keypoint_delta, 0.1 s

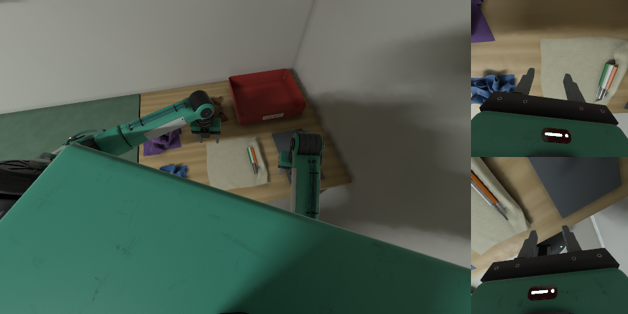R 208 670 285, 0 100 0, 99 0 -17, 50. L -113 669 436, 0 100 -1, 100 0 -3, 59. Base. Head 18 62. Camera 778, 0 88 47, 100 0 0

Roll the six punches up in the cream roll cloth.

R461501496505499497497499504 L497521505491500508511500496 E499500
